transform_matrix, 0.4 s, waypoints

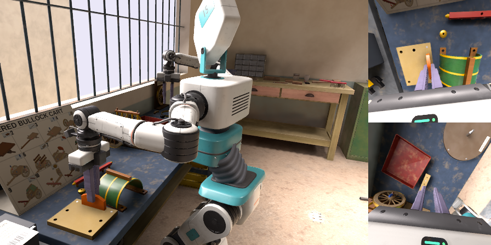R 450 -200 988, 0 0 -100, -87 -49 0, 26. L 181 534 853, 0 1 -100, 24 -97 -1, 10. Base. Camera -435 969 1334, 52 -80 -31, -83 -56 4
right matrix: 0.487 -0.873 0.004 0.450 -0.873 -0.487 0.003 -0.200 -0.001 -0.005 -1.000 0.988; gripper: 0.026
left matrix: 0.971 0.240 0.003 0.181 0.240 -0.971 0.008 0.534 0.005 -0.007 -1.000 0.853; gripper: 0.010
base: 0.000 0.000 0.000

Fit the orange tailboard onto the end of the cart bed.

left matrix: 0.971 0.241 0.003 0.181 0.240 -0.971 0.008 0.532 0.005 -0.007 -1.000 0.884; gripper: 0.000
